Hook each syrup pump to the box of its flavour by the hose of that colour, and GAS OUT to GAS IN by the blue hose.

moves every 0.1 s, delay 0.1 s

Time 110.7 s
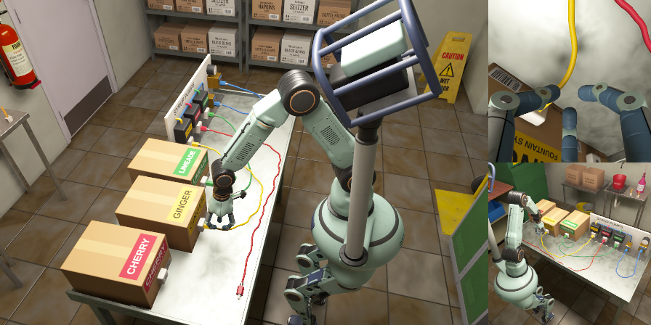C543 R481761448491599494508494400030t500476646i520511646m480511646e541633464

R515484480499482499500
R514491476500482499500
R513496474500482500500
R512499472500482500500
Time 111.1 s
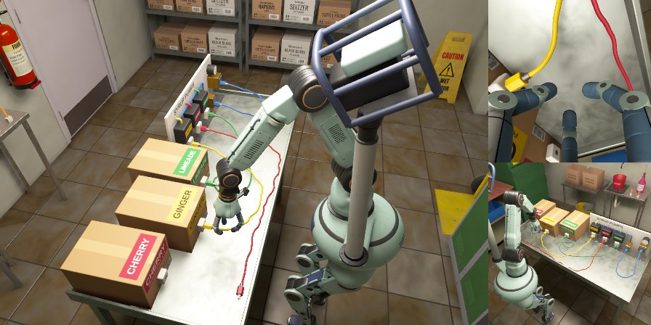C543 R487757438494599491535494406034t500475646i522513646m478513647e546630461

R511501472500483500500
R510503472499483500500
R509504472499482500500
R509504471499482499500
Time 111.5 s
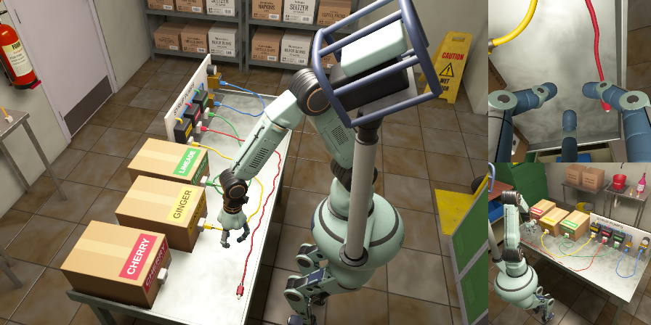C543 R492758426496599490558494419035t500475646i522513646m478513647e546630457

R509505471500483499500
R509507471500483500500
R509507472499483500500
R509508473499482500500
